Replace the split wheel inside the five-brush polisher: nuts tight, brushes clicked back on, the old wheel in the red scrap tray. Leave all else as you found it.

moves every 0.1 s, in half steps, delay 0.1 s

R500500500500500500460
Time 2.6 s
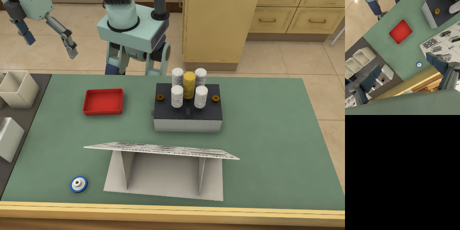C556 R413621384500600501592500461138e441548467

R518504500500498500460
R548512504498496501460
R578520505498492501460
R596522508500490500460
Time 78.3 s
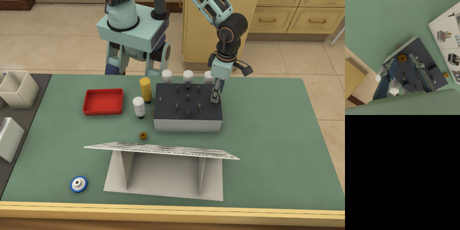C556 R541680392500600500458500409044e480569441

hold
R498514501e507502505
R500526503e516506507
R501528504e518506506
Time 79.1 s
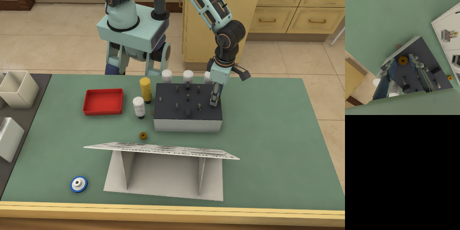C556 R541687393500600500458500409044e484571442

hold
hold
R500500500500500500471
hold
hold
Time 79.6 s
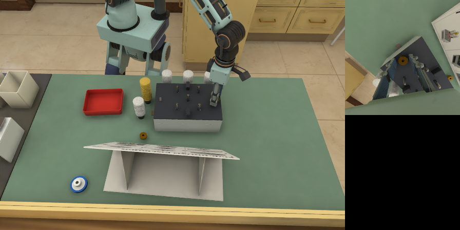C556 R541687393500600500458500409041e485571443

hold
hold
hold
hold
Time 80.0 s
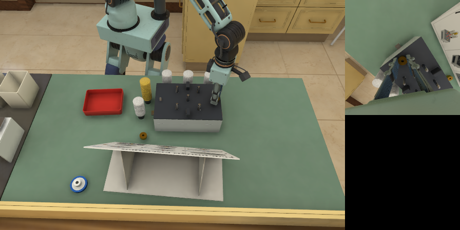C556 R541687393500600500458500409027e485571443

hold
R501500502500452500500
R501500502500402500500
R501500502500382500500
R501500502500382500500
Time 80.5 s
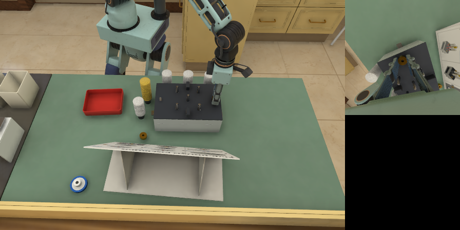C556 R541687393500600500493500400027e483571441

R501500502500384500500
R501500502500382500500
R501500502498384501500e474512472
R500500503498382501500
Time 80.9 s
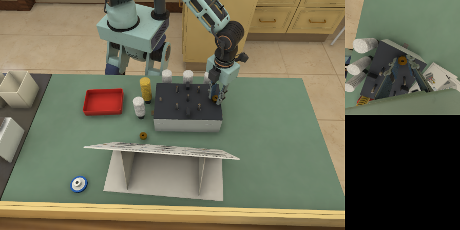C556 R541687393500600500574500432027e478572436

R500500503501384502500
R500502503501382502500
R500502503501382502500
R498502501501382502500
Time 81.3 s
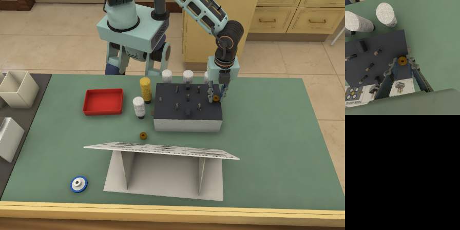C556 R541687393501600500599500515027e473575430

R498502501500384503500e480522470
R498502501500384503500
R498502501500384503500
R498502501500384503500
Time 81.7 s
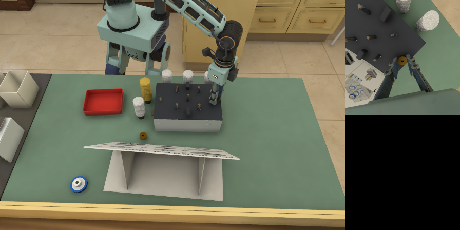C556 R541686393501600500550500587027e467579424

R498502501500384503500
R498502501500382503500e481528471
R498502501500384503500
R498502501501384502500
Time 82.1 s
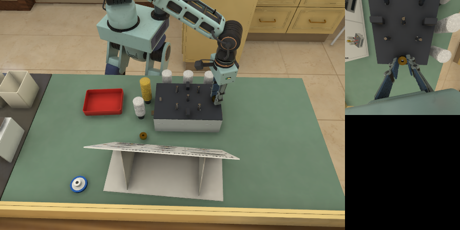C556 R542686393500600500464500593027e463584419

R498504501501384502500
R498504501501384502500e483532477
R498504501501384502500
R497504500501386502500
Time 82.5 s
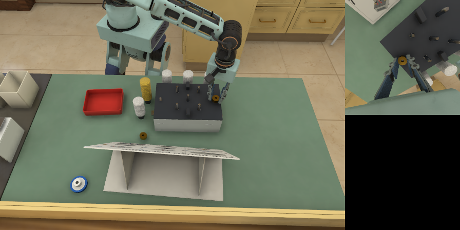C556 R542686393500600500405500531027e460590414

R497504500500408503500
R498504501500434503511e492522488
R498504501500464503500
hold
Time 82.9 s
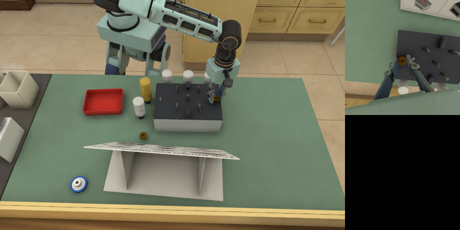C556 R542686393501600500406501466027e457595411

hold
R499500498500510500500
R499500498500550500500
R500500500500592500500
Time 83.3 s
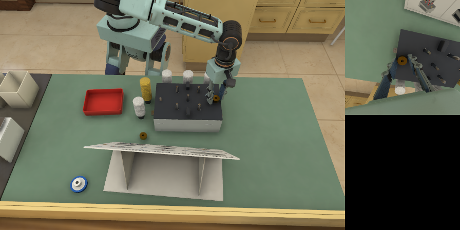C556 R541687393500600500409500459038e458595410

R501498502499612498500
R500498500499616498500e510474518
R500500500500616500500
R500500500502618499500
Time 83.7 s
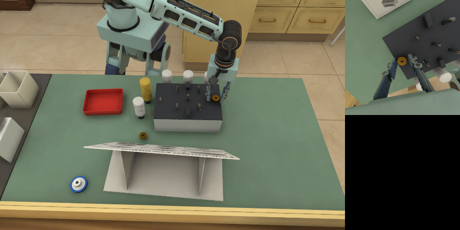C556 R541686393500600499406500535038e460589414

R501498502499618498500
R500498500499616498500
R502500499500614500500e517480520
R500500500500614500500
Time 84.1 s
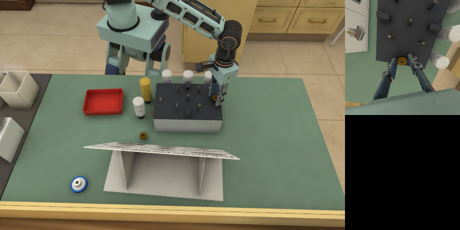C556 R541686393500600500459500591038e464583420

R501500502500616500500
R501498502500614497500
R502498499499614498500
R499500498500618500500e518484521
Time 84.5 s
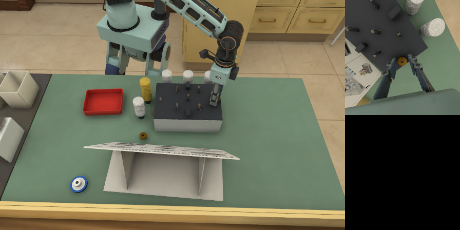C556 R541687393500600500553500585038e468578425

R501500502500616500500
R500500500500614500500
R501498502499614498500
R500498500499614498500
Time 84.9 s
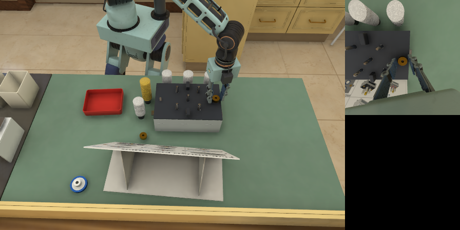C556 R541687393500600500599500512038e473575430

R500498500500616497500
R500500500502616499500
R500500500500616500500
R501500502500616500500e520494520
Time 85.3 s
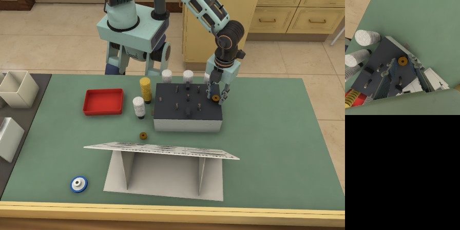C556 R541686393500600500572500431038e478572436

R501500502500614500500
R499500498500610500500
R500500500499586498500
R500500500500558500477
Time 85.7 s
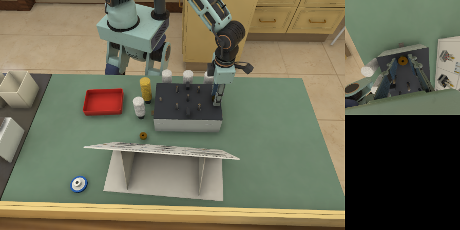C556 R541687393500600500493500400038e483571441

R500500500500530500500
hold
hold
hold
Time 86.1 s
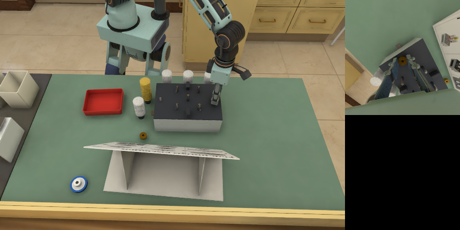C556 R541687393500600500466500406028e484570443

hold
hold
hold
R500500503500450500500
R500500503500402500500
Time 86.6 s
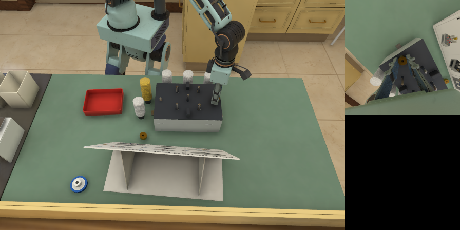C556 R541687393500600500466500406027e484570443

R500500503501386502500
R500500503500384503500
R500500503498382501500e474508472
R500500503500382500500
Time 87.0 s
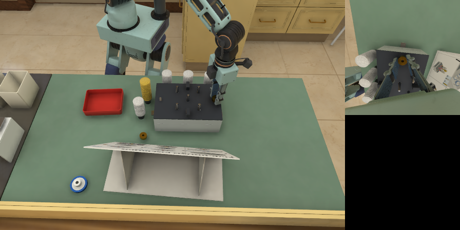C556 R541686393500600500544500410027e480571438

R498500501501382502500
R498500501501384502500
R498500501501384502500
R498502501501382502500
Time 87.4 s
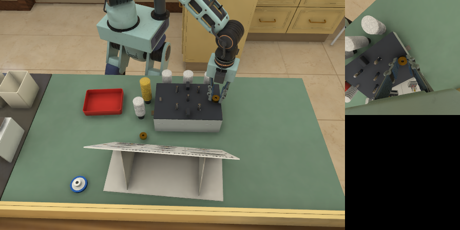C556 R541686393500600500597500477027e475573433

R500502500501384502500e476520468
R500502500500386503500
R498502501500382503500
R498502501500382503500
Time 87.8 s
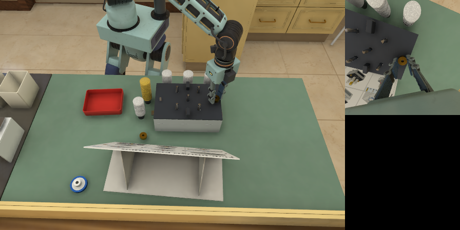C556 R541686393501600500586499552027e470577427

R498502501500386503500e481526471
R498502501500384503500
R498502501500384503500
R498502501500384503500
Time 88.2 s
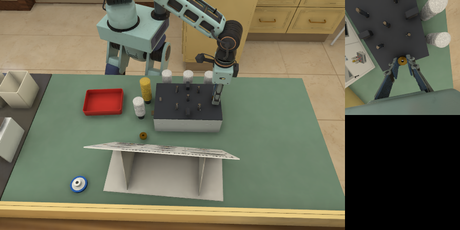C556 R541686393500600500514500599027e465582421

R498502501498384501500
R498502501500386500500e481530474
R498502501501384502500
R498504501501384502500
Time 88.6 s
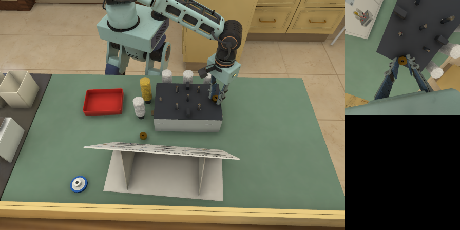C556 R541686393500600500424500566027e461587416

R498504501501382502500
R497504503501390502500e486532480
R497504503500412503500
R497504503500440503511
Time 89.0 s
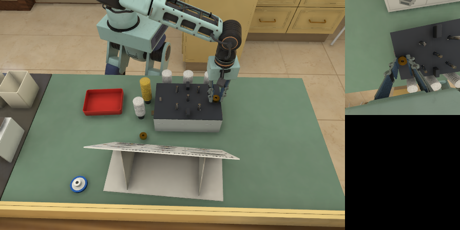C556 R542686393501600500401501485027e458593412

R497504503501468502500
hold
hold
R500500500498508501500
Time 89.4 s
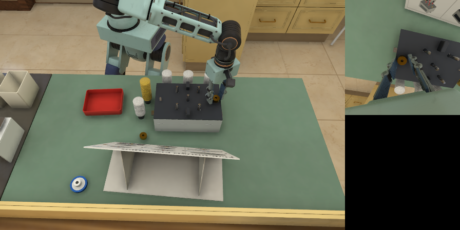C556 R541686393501600500410501457038e457595410

R500500500498550501500
R500500500500594500500e509480511
R502498499499612498500
R502500499499616498500
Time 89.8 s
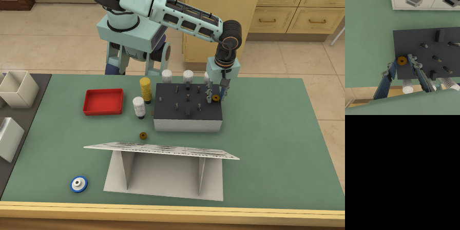C556 R541686393500600500402500481038e458593412

R501500502500618500500
R500498500502616499500e513478518
R499498498499616498500
R499500498500614500500
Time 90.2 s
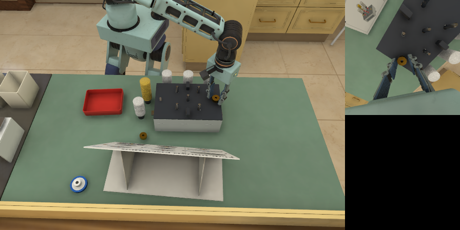C556 R541686393500600500431500573038e462586416

R501498502500616500500
R502498499500616500500e518478521
R500500500499618498500
R500500500499616498500
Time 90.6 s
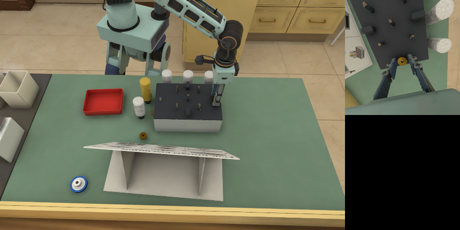C556 R541686393499600500501500600038e466581422

R501498502500614500500
R501498502502614499500
R502500499500614497500e517486523
R500500500500614500500
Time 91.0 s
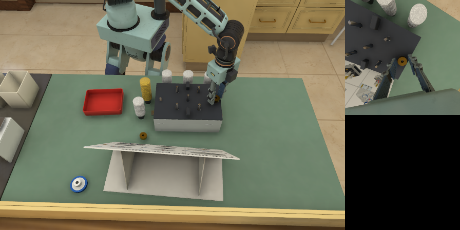C556 R541686393500600500585500553038e471576427

R500500500500616500500
R500498500500614500500
R500500500500614500500
R500500500499616498500e518490521
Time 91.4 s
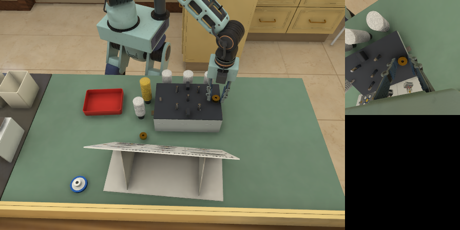C556 R541686393500600501595500469038e475573433

R501500502499616498500
R500500500500616500500
R501500502500614500500
R500498500500610500500
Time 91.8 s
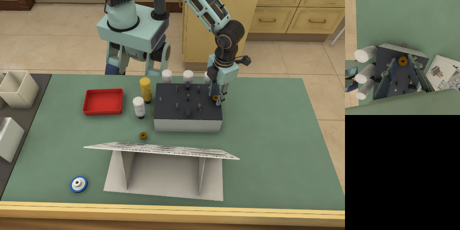C556 R541686393500600500535500406038e480572438

R500498500500588500500
R500500500500560500477
R500502500500530500500
hold
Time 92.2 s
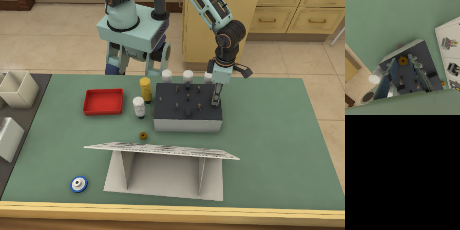C556 R541686393500600500474500403038e484571442

hold
hold
hold
hold
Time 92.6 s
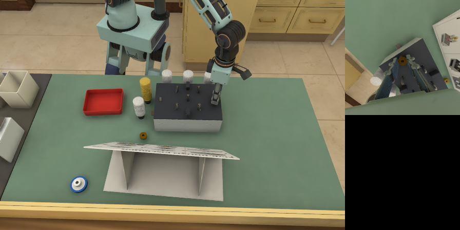C556 R541686393500600500466500406027e484571443

hold
R500500503500450500500
R500500503500402500500
R500500503500386500500e474504472
R500500503500382500500
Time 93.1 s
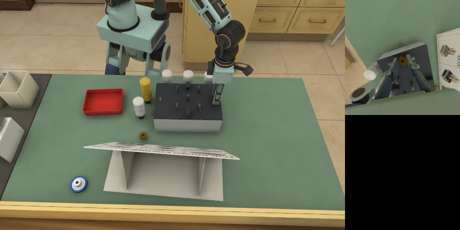C556 R541686393500600500501500400027e482571441

R500500503500380500500
R500500503498380501500
R500500503498382501500
R498502501501384502500e474514469
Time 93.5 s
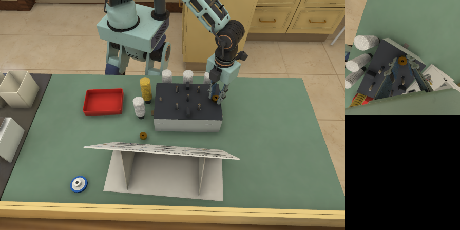C556 R541686393500600500571500430027e477572435

R498502501501382502500
R498502501501382502500
R498502501501384502500
R498502501500384503500
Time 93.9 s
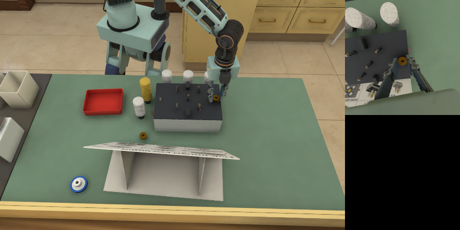C556 R541686393501600500598499521027e472575430

R498502501500384503500e478524471
R498502501500382503500
R498502501500384503500
R498502501500382503500
